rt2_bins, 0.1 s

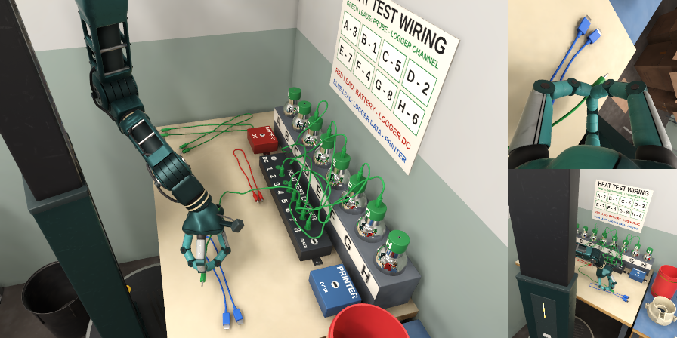R 101 -270 63, -30 -50 -82, -95 10 29, 0, tips 0 -10 137, 4 3 134, -9 5 137. Base. Camera -55 -745 797, 39 65 -65, 86 -51 1

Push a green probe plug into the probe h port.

0 129 125 143 126 134 137 248 128 129 127 127 127 127 129 127 127 128 128 128
